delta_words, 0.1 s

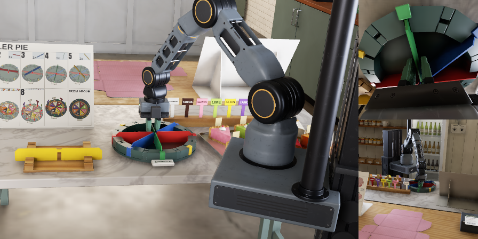R -39 680 1667, 0 100 0, 98 0 21, 16. Base. Camera 721, 3 36 93, 100 -8 0

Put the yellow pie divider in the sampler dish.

R up 5
